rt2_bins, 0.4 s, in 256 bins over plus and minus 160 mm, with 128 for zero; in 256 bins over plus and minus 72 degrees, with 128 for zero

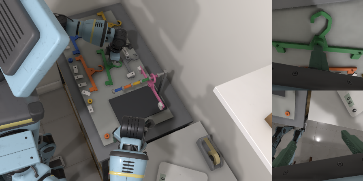R 376 -301 1079, -1 1 -100, 43 -90 -1, 110. L 534 270 827, -25 9 -96, -31 -95 0, 0. Base. Camera 188 -583 2072, 28 43 -86, 90 -42 8

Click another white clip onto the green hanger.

0 128 128 128 128 128 128 0 128 128 138 128 128 128 254 128 128 128
